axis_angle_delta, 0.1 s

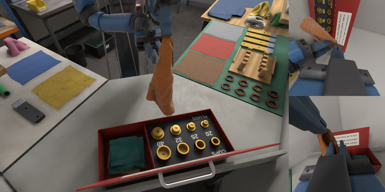R 551 127 332, 98 19 -3, 19 -98 0, 21. L 530 150 402, 72 4 -69, 69 4 72, 2. Base. Camera 947 58 625, -64 4 -77, 8 100 -2

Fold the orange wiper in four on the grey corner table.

right position: 0.0 0.0 -0.6; gripper: 1.5
left position: 0.0 0.0 0.0; rotation: 0.36 -0.93 -0.06 0.1; gripper: 0.0
base: 0.0 0.0 0.0
